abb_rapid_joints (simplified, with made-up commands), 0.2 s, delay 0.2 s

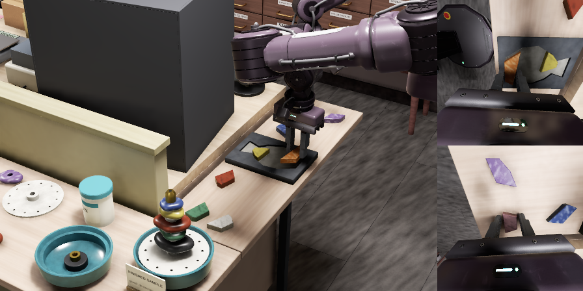R joints 67 45 -95 82 -67 -13 127, 483 -253 20, 0 0 -100, 3 100 0, 39. L joints 74 10 -105 89 -72 -15 73, 394 -13 49, 0 0 -100, 100 -10 0, 24. Torso joints 769. Base. Camera -179 1319 1007, 43 -72 -55, -86 -50 -1
T_ROB_R: MoveAbsJ [67.3,44.6,-94.9,82.1,-66.9,-13.2,127.4], v10, fine, tool0;
T_ROB_R: g_MoveTo 39.0;
T_ROB_L: MoveAbsJ [74.5,10.2,-104.9,88.7,-71.9,-15.0,72.5], v10, fine, tool0;
T_ROB_L: g_MoveTo 24.5;
Set_torso [769.4];
Set_base [0.0,0.0,0.0];

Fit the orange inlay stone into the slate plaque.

T_ROB_L: MoveAbsJ [73.8,10.4,-105.4,88.0,-70.5,-15.3,70.9], v30, fine, tool0;
T_ROB_L: g_MoveTo 21.5;
Set_base [0.1,0.0,0.0];
